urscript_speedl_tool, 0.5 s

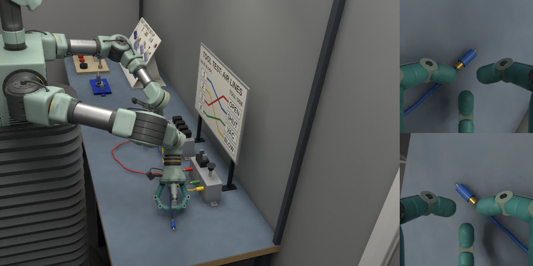R -6 933 1035, 8 77 -64, -11 64 76, 26, tips 0 -21 132, 18 10 133, -18 10 133. L -146 932 1638, -20 76 61, -22 -64 73, 26, tips 0 21 132, 18 -10 132, -18 -11 132. Base. Camera 974, 5 52 86, 100 -9 0

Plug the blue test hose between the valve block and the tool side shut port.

speedl(in_tool([-0.001, 0.006, 0.055, -0.01, 0.00, 0.02]), a=5) # right
rq_move(211) # right
set_thumb([0.000, 0.004, 0.000]) # right
set_index([-0.004, -0.002, -0.001]) # right
set_middle([0.002, -0.001, -0.001]) # right
speedl(in_tool([0.002, -0.003, 0.060, 0.02, -0.03, 0.02]), a=5) # left
rq_move(211) # left
set_thumb([0.000, -0.005, 0.000]) # left
set_index([-0.003, 0.002, 0.000]) # left
set_middle([0.003, 0.002, 0.000]) # left
set_base([0.000, 0.000, 0.000])
